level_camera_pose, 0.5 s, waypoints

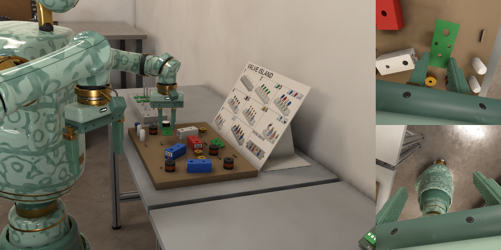R -177 339 728, 0 100 0, -55 0 -83, 110. L -60 465 1270, 1 100 -1, -100 1 -8, 31. Base. Camera 520, 1 34 94, 100 -3 0
R456585432500600500445500417110 L485616568501600499400501492031 B500500500

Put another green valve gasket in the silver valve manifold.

L476606610500600500412500548021
